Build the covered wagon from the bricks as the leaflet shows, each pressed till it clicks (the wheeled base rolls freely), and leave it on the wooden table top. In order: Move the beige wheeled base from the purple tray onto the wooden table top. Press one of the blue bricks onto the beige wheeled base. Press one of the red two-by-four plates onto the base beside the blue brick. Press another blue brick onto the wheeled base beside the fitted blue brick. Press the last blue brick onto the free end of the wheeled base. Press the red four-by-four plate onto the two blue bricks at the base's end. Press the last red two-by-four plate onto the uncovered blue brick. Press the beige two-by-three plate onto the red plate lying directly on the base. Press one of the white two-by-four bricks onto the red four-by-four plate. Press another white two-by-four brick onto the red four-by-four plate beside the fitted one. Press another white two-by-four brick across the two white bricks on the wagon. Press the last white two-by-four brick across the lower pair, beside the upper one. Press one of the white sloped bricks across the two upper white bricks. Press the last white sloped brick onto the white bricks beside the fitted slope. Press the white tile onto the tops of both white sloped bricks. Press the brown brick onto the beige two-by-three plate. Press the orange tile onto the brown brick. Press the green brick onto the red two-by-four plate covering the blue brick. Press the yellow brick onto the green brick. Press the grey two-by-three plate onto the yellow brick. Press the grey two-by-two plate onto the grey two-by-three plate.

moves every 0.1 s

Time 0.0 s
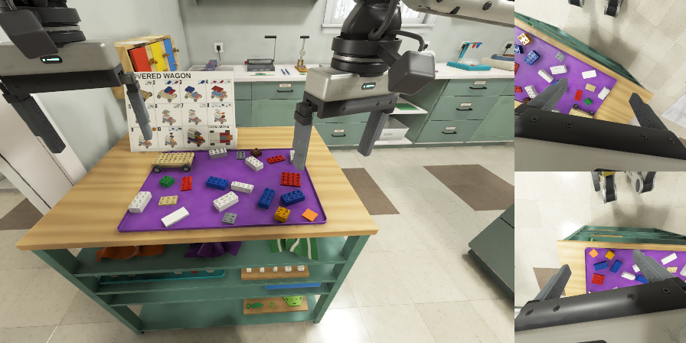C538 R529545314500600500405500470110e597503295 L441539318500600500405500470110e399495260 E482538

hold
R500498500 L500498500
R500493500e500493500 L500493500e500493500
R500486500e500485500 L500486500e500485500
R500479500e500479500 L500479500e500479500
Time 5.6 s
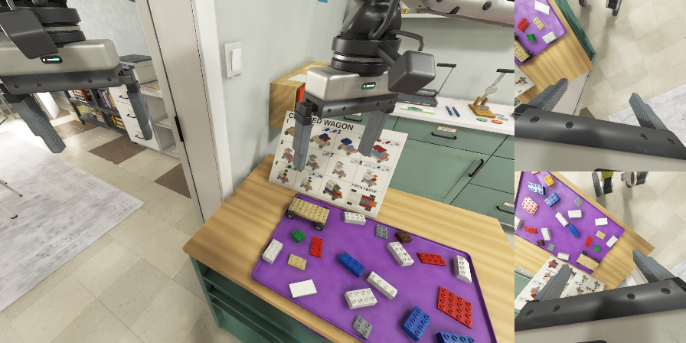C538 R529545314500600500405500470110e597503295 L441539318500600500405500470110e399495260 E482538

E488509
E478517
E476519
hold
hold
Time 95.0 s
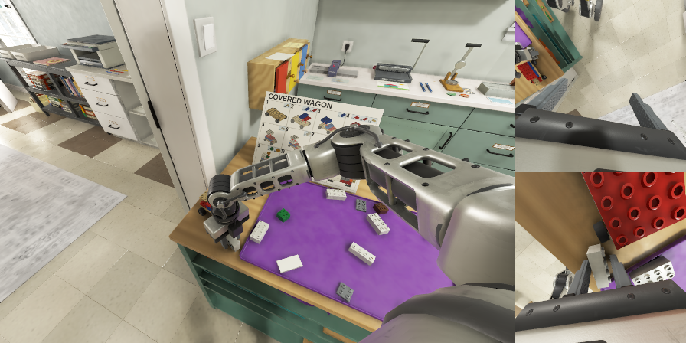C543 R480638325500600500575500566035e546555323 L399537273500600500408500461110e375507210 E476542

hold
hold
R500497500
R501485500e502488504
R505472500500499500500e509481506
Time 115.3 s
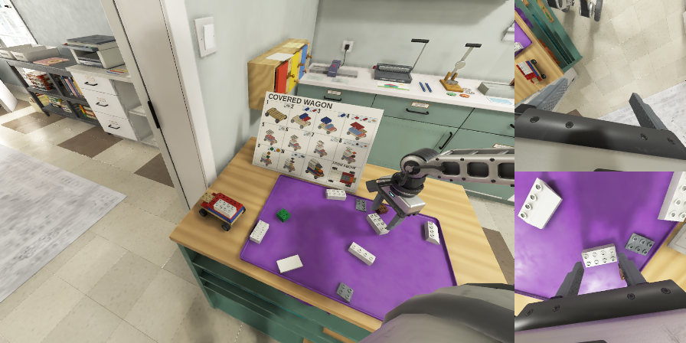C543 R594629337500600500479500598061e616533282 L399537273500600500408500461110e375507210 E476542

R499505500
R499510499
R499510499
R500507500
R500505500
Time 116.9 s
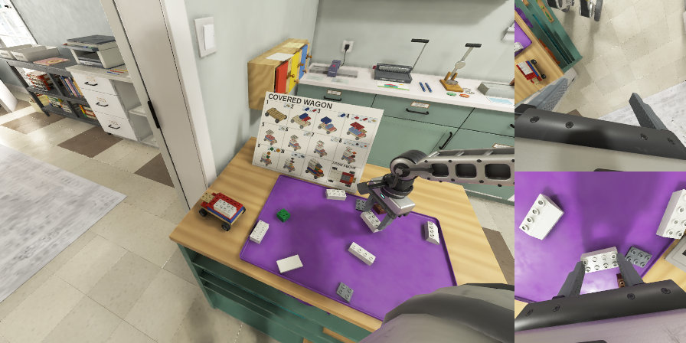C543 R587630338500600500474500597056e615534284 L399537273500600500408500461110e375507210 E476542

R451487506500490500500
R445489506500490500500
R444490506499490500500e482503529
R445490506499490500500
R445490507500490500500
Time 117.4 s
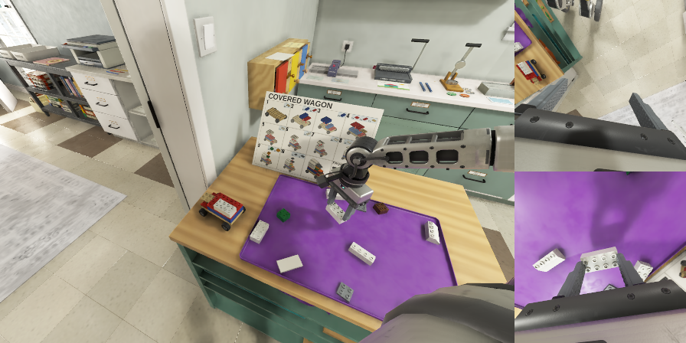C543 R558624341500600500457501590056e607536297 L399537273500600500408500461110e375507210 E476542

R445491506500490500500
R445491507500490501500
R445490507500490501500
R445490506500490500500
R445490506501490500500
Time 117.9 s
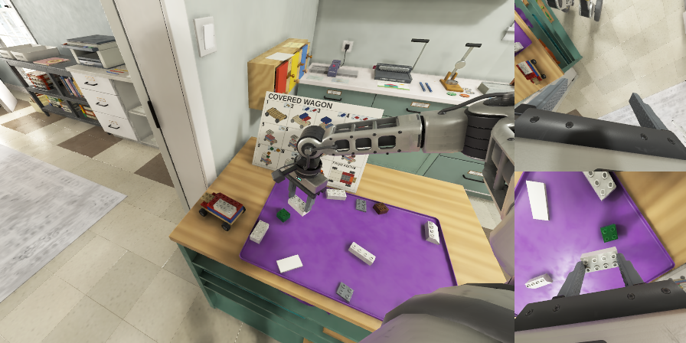C543 R528619345500600500441500580056e590538313 L399537273500600500408500461110e375507210 E476542

R445491506501490500500
R445491506500490501500e455499521
R445490506500490501500e454497518
R445490507500490500500
R446491507500490500500
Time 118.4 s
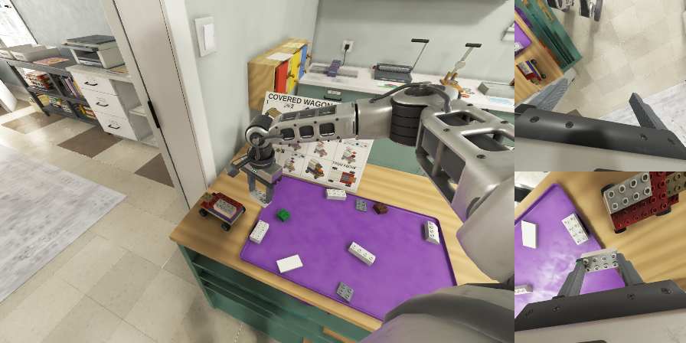C543 R502614349500600500428500569056e566538324 L399537273500600500408500461110e375507210 E476542

R450494506500490500500
R456498505500491500500
R465505503501492501500
R475509502501494501500
R487510502500496500500
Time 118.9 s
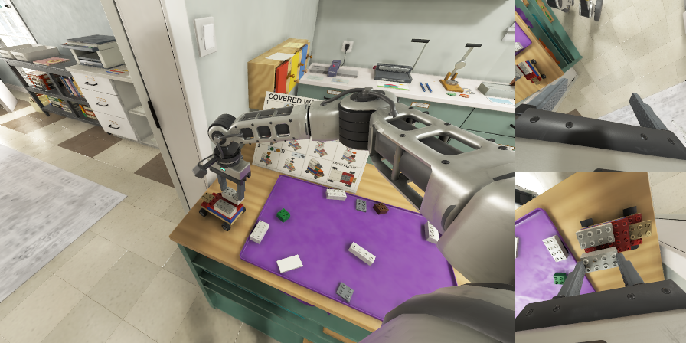C543 R481615352500600500418500557056e545540326 L399537273500600500408500461110e375507210 E476542

R495509501
hold
R500502500
hold
hold
R501500498501500501500
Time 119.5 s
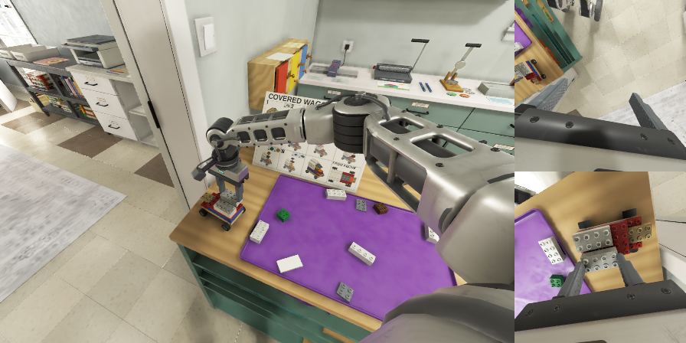C543 R479617352500600500417500556056e543542325 L399537273500600500408500461110e375507210 E476542

R502500495
R501501496
R500502498
R499503499
R499504499
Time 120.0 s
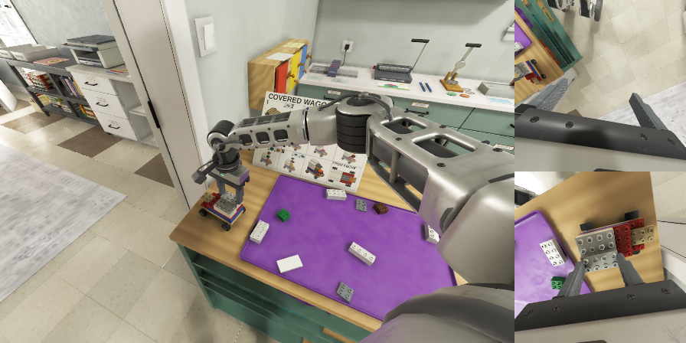C543 R479618350499600501417499556056e544542325 L399537273500600500408500461110e375507210 E476542

R499504499
R500504499
R501507499
R501510498499500499500
R502514497498500499500
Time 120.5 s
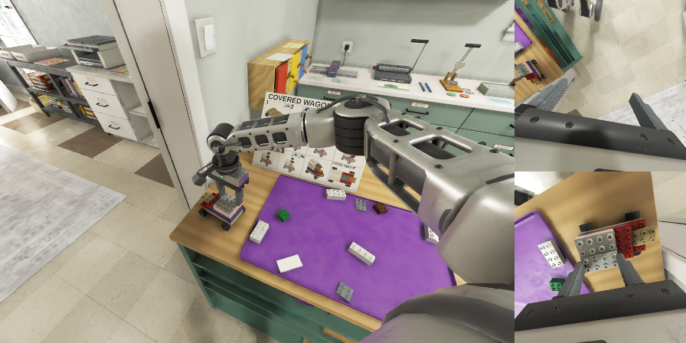C543 R479620351499600501417499556056e544543326 L399537273500600500408500461110e375507210 E476542

R503519496
R503519495498500499500
R504521495
hold
hold
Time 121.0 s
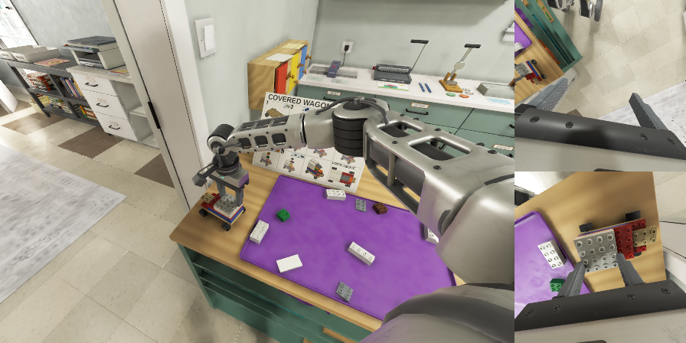C542 R479620351500600501417499556056e543544326 L399537273500600500408500461110e374507211 E476542

R502511498499500499500
R501502500500500500511
R500500500
hold
hold
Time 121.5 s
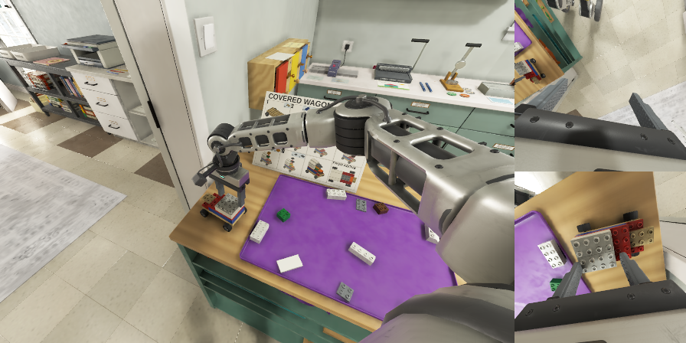C543 R479620350500600501417499556067e544543325 L399537273500600500408500461110e375507210 E476542

R499498500
R500486500
R501473499500501500494
R505473496500506500500
R509481494500512500500
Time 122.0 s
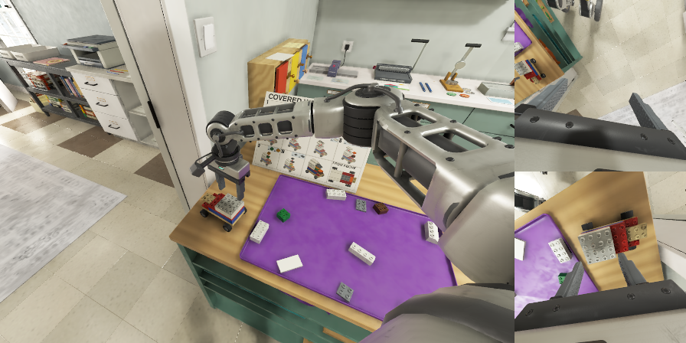C543 R480612349500600501419499559061e546539326 L399537273500600500408500461110e375507210 E476542

R510490492500517500500
R510495492500519500500
R510499492500519500500
R510501491499519500500e510495500
R511502491499519500500e510496500
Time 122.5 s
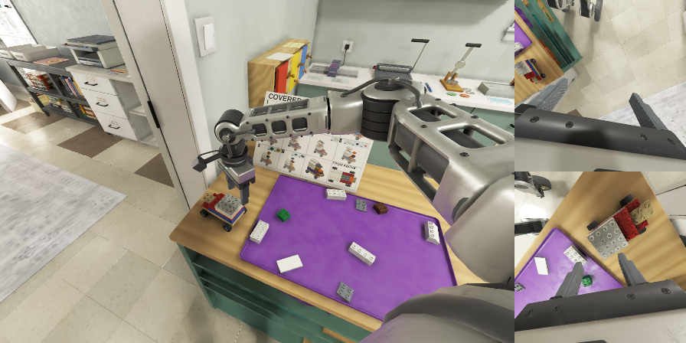C543 R486609344500600500446499584061e553536326 L399537273500600500408500461110e375507210 E476542

R510502492500519500500e511500499
R511503492500520500500e510503499
R510504491500520500500e510500499
R510506491499519500500e509501499
R509505492500519500500e511503498
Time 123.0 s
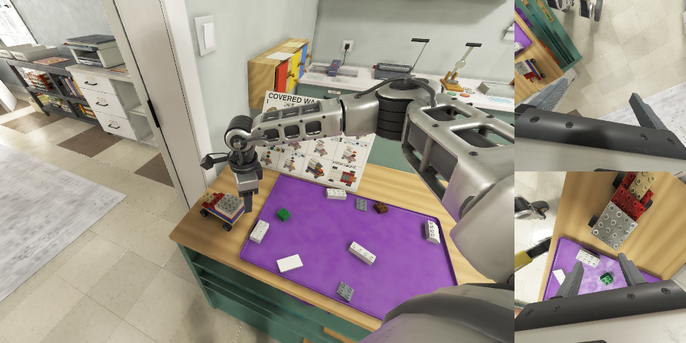C543 R491611340500600500480500598061e559536325 L399537273500600500408500461110e375507210 E476542

R510505492500519500500e510503498
R510506492500519500500
R509506492500519500500
R509507492500519500500
R509508493499519500500
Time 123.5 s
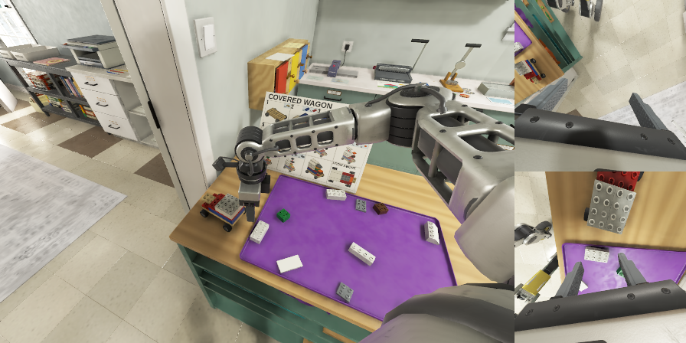C543 R496614336500600501512499599061e564538324 L399537273500600500408500461110e375507210 E476542

R508508493499519500500
R507509494500519500500
R507511494500519500500
R507516494500516500500
R506522495500513500500
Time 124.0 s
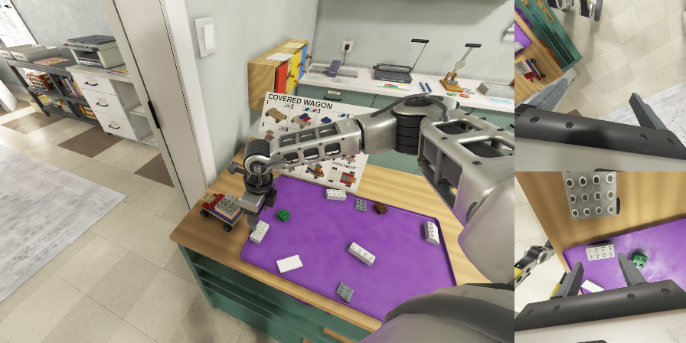C543 R500620332500600500544500590061e568542323 L399537273500600500408500461110e375507210 E476542

R504526497
R502525499500502500500
R501516500
hold
R499500500
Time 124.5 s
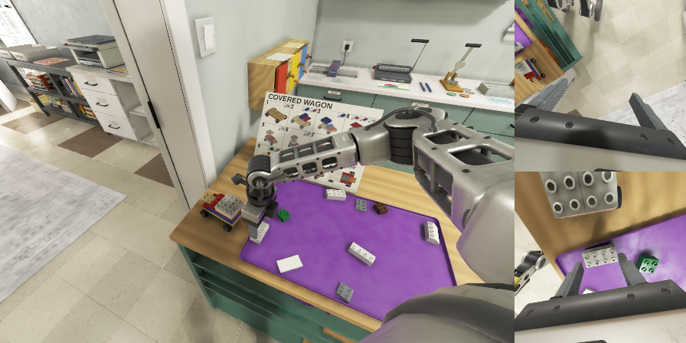C543 R501630331500600500550500587061e567546322 L399537273500600500408500461110e375507210 E476542

hold
R500500500
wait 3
R500505500
R500510501
R500510500
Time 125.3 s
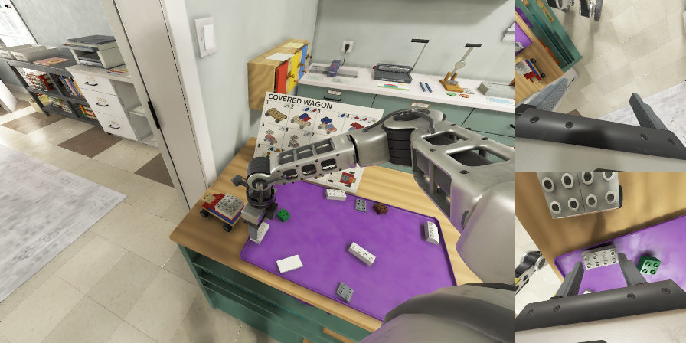C543 R501632332500600500550500587061e566548322 L399537273500600500408500461110e375507210 E476542

R500507500
R500504500
R500503500
hold
hold
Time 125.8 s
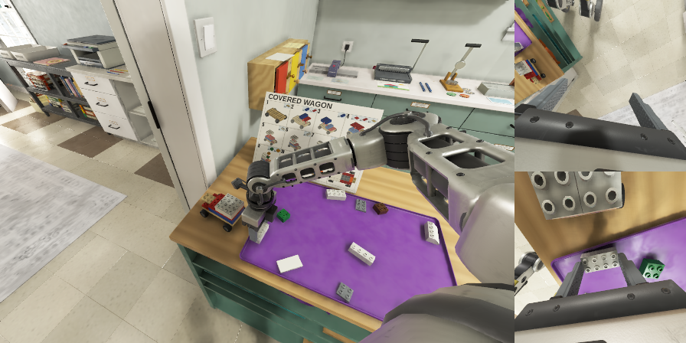C543 R501634332500600500550500587061e566549322 L399537273500600500408500461110e375507210 E476542

R500500500500500500460
R500500500500500500460
R500501500500500500460
R500501500500500500490
R500494500500500500490
R500482500500500500490e503489502
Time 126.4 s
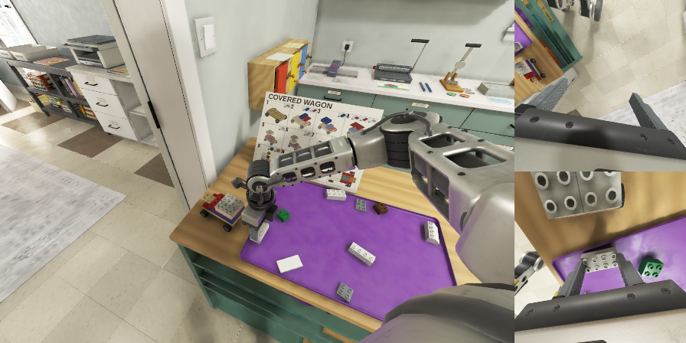C543 R501632331500600500550500587056e566548322 L399537273500600500408500461110e375507210 E476542

R499467501e505481503
R497456502
R490455507
R478462514500502499500
R467472520500503499500
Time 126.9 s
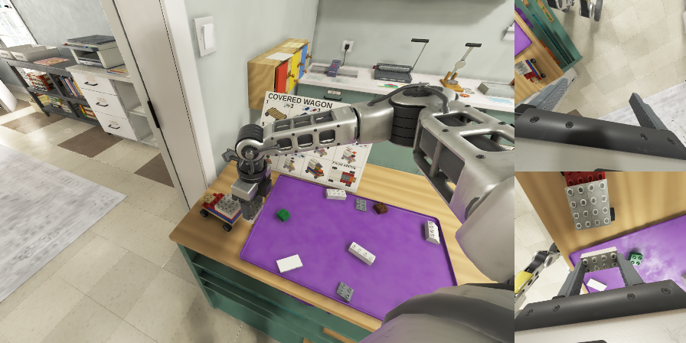C543 R494611336500600500551500586056e565538324 L399537273500600500408500461110e375507210 E476542

R461482524500503500500
R461491524500503500500
R464498522500503500500
R471504518
R480510513501502501500
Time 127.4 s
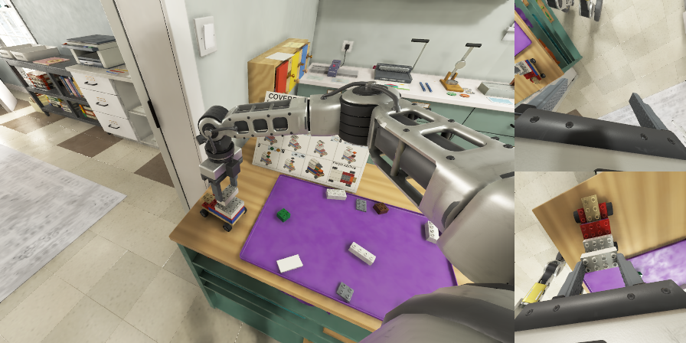C543 R477608347501600499555500583056e545538326 L399537273500600500408500461110e375507210 E476542

R488512508
R495510504
R499506501
hold
hold
hold
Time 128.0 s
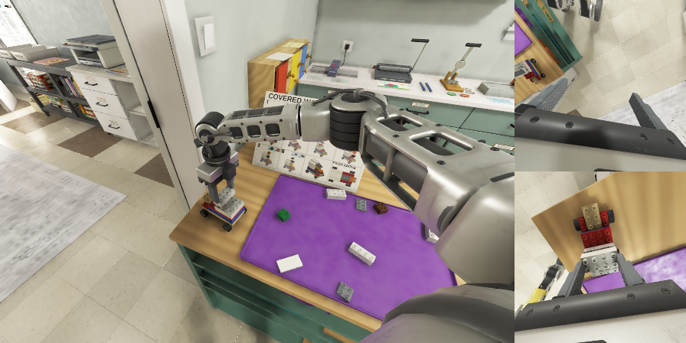C543 R474612349500600500556500583056e541541325 L399537273500600500408500461110e375507210 E476542

R501502500
R501504500
R501505499
R500504500501500501500
R500503500
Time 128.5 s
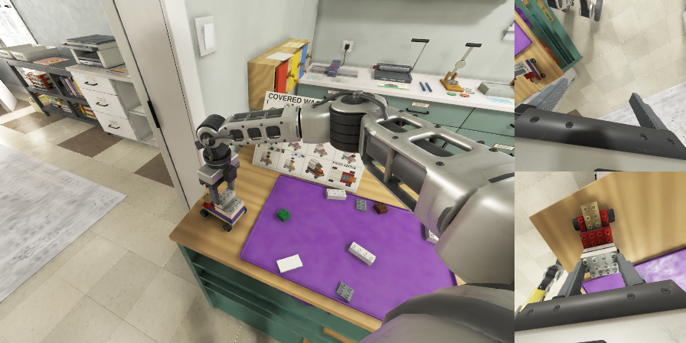C543 R475614349499600501556500583056e541541325 L399537273500600500408500461110e375507210 E476542

R500504500
R501507499499500499500
R502511498
R503514497
R503518497498500499500
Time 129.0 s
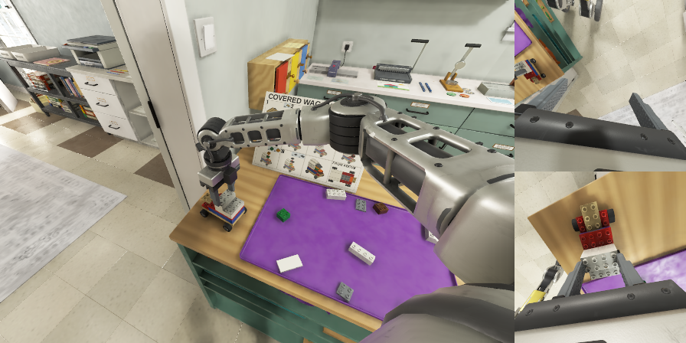C543 R475615349499600501556500583056e541542326 L399537273500600500408500461110e375507210 E476542

R503519497
R504521496498500498500
hold
hold
hold
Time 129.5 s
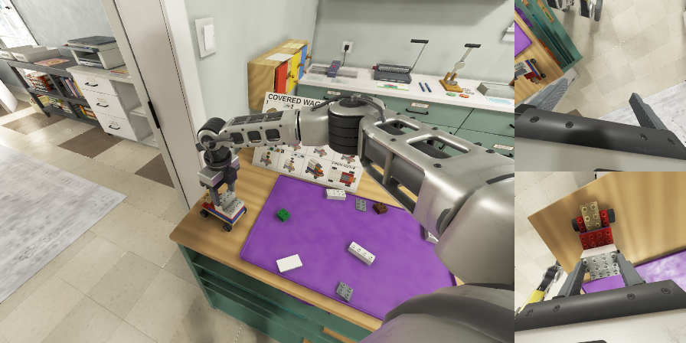C542 R475615349499600501556500583056e541543326 L399537273500600500408500461110e374507211 E476542

hold
R502511498499500499500
R500503500500500500511
R499501501
R500500501
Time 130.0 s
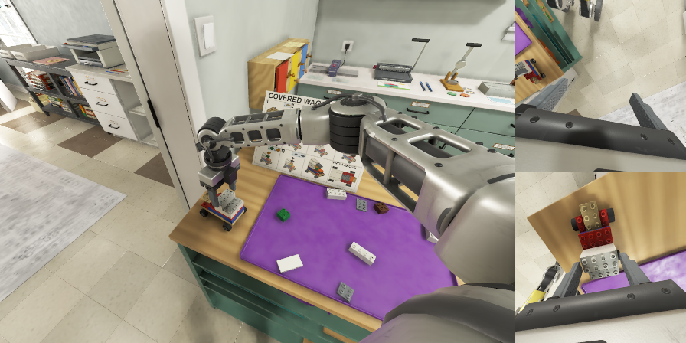C543 R475615349500600501556500583067e541542325 L399537273500600500408500461110e375506210 E476542

R500499500
R500497500
R500485500
R504473501500501500494
R521473505500507500500
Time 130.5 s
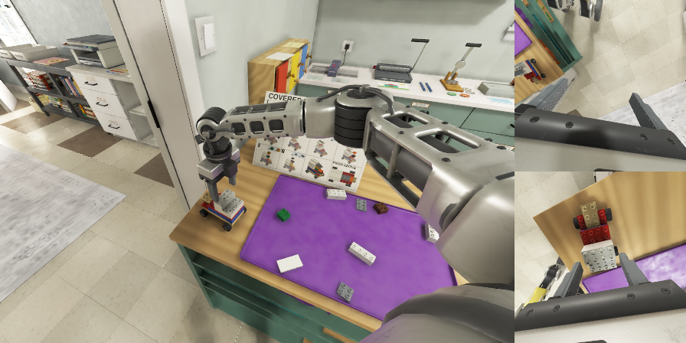C543 R476608349499600501557500582061e543539326 L399537273500600500408500461110e375506210 E476542

R540481508500512500500e538486502
R551495511500515500500e545492499
R553507512499517500500e543499496
R553514512499518500500e542502493
R553515512500517500500
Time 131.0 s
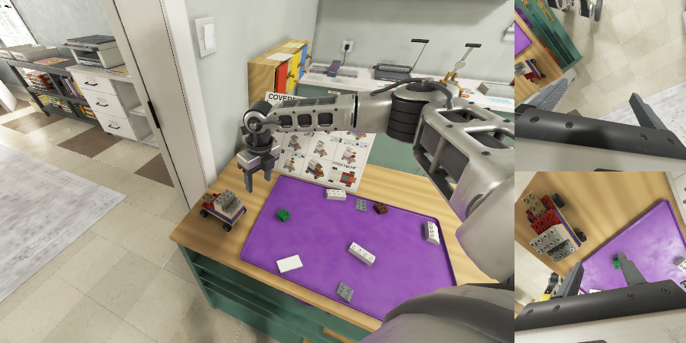C543 R501608354499600500577500564061e565536324 L399537273500600500408500461110e375507210 E476542

R554514511500517500500
R554515511500517500500
R554515512499517499500
R553515512499517499500
R553514512500518500500
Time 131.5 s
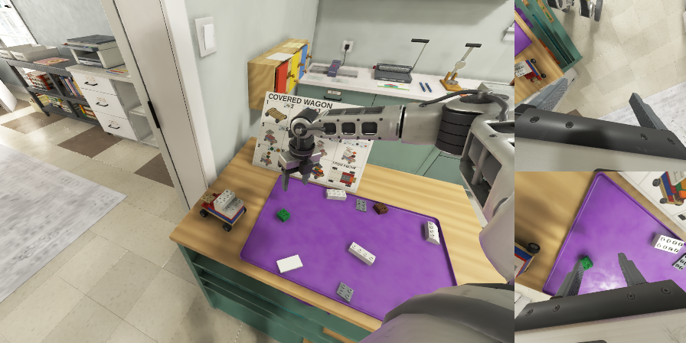C543 R530616360500600500593500536061e583538317 L399537273500600500408500461110e375507210 E476542

R553514511500518500500
R554514511500517500500
R553515512500517500500
R552516512500517499500
R548516511500517499500
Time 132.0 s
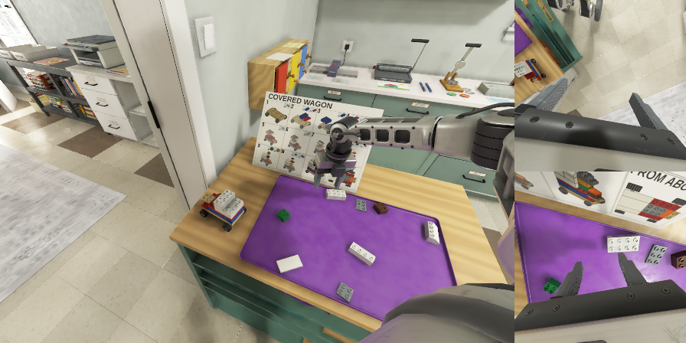C543 R561624366500600500600500501061e594540309 L399537273500600500408500461110e375507210 E476542

R538516509500515500500
R526515505500511500500
R513509503501506499500
R504503501
R500501500500500500500
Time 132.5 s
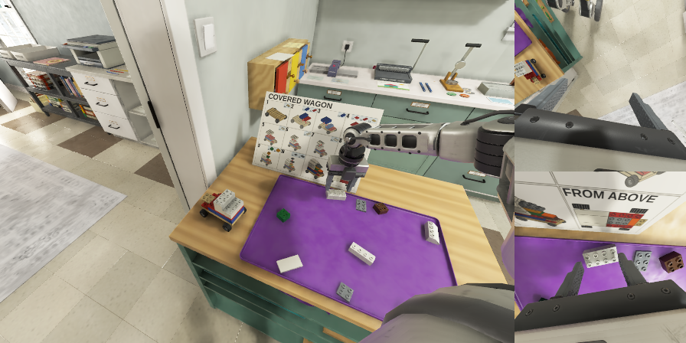C543 R570629368500600500599500487061e595542308 L399537273500600500408500461110e375507210 E476542

hold
hold
hold
R500504500
R501508500
R501509500
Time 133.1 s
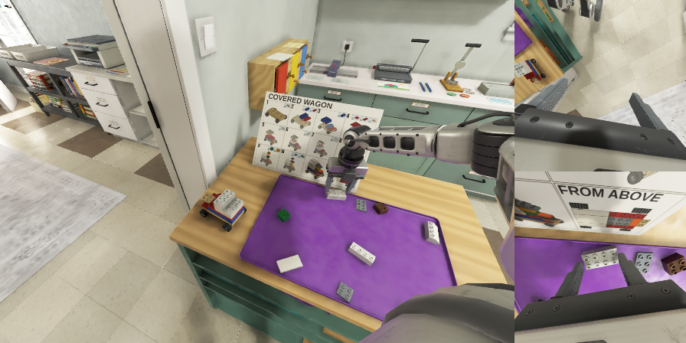C543 R571632368500600500599500488061e595543308 L399537273500600500408500461110e375507210 E476542

R500507500e496501504
R500505500e497499503
R500502501
R500501500
hold
R500501500500500500460
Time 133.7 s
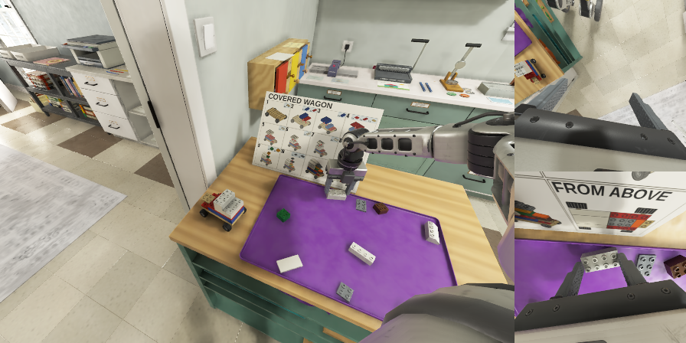C543 R571633368500600500599500488061e594543309 L399537273500600500408500461110e375507210 E476542

R500500500500500500460
R500500500500500500490
R500500500500500500490
R495496498500497500490
R486488496500492500500
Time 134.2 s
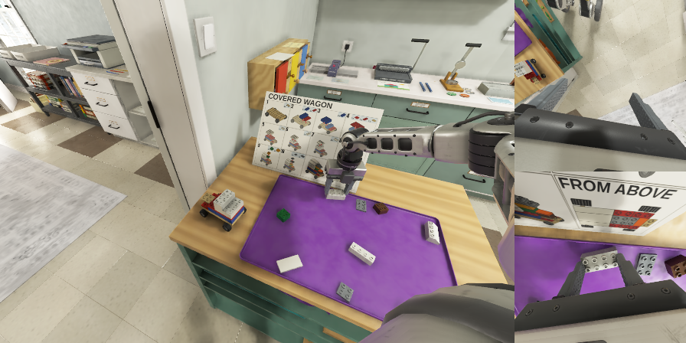C543 R569632367500600500600500491056e594543309 L399537273500600500408500461110e375507210 E476542

R473483492500488500500
R461481489500485500500
R454482487500483500500
R451483486500483500500
R451484485500483500500
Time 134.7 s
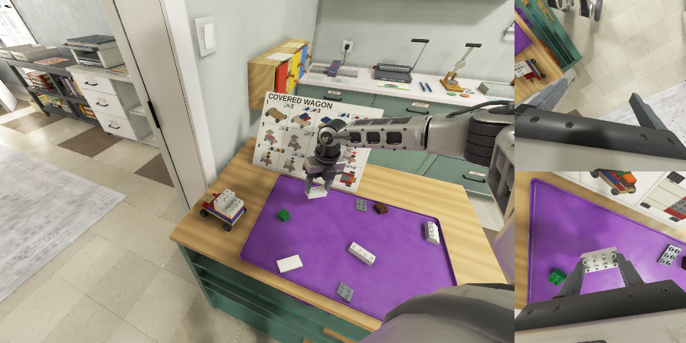C543 R547623361500600501598500520056e592540311 L399537273500600500408500461110e375507210 E476542

R451484485499483500500
R451484486499484500500
R451484486500484500500e477495514
R451484486500483500500e475492514
R452484485500483500500
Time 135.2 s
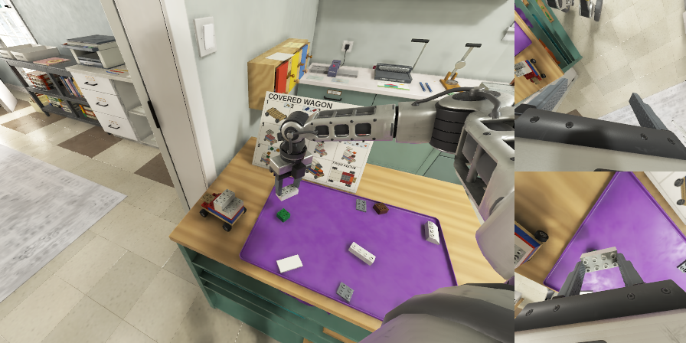C543 R523615355501600500589499546056e581538318 L399537273500600500408500461110e375507210 E476542

R451485485499483501500
R451484486499483501500
R451485486500483500500
R452486486500484500500
R454490487500484500500
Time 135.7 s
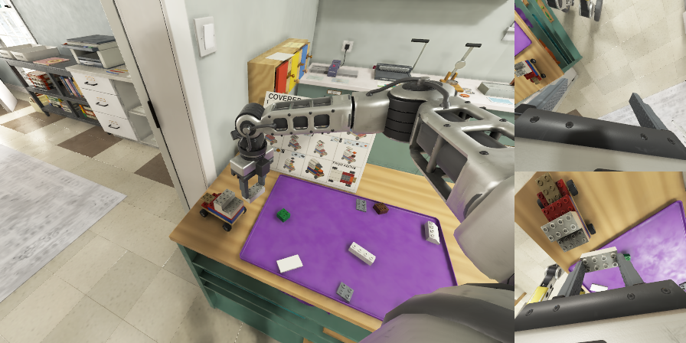C543 R497607347500600500570500571056e563536324 L399537273500600500408500461110e375507210 E476542

R459496488500483501500
R469506490500487501500
R481515494500493500500
R492517498
R498513500
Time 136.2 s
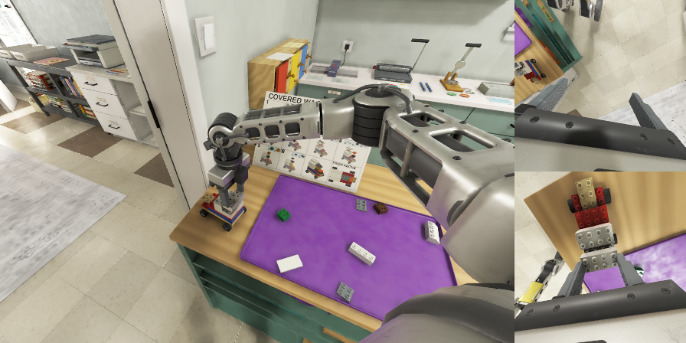C543 R482611343500600500555500583056e550539326 L399537273500600500408500461110e375507210 E476542

R500507500
R500503500
hold
hold
hold
R498501501501500501500
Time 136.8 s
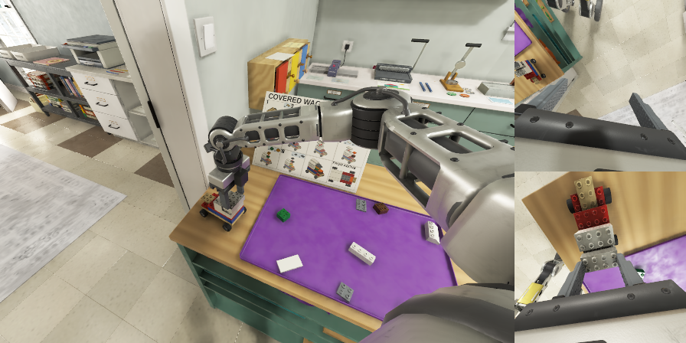C543 R482612343500600500555500583056e550540326 L399537273500600500408500461110e375507210 E476542

R496503502
R496504502
R498503502500501500500
R499503501
R500504500
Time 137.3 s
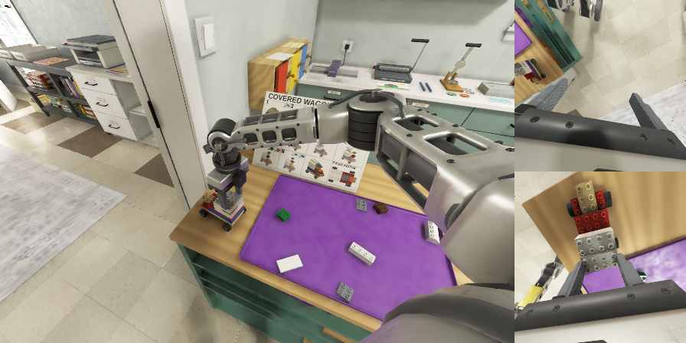C543 R481614344499600501556500583056e549541326 L399537273500600500408500461110e375507210 E476542

R500507499
R501510498499500499500
R502514497
R503517496498500499500
R503519496
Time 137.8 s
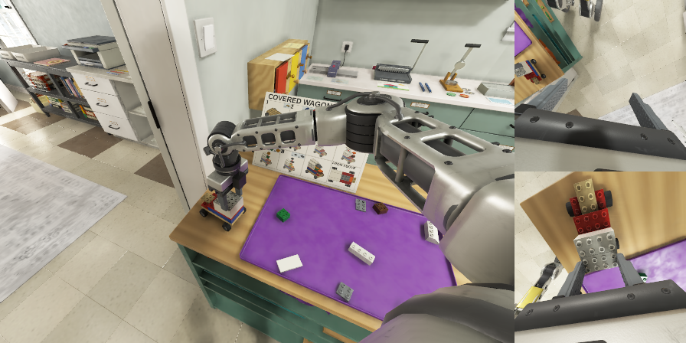C543 R481615345500600501556500583056e548542326 L399537273500600500408500461110e375507211 E476542

R504521496
hold
R504521495
hold
hold
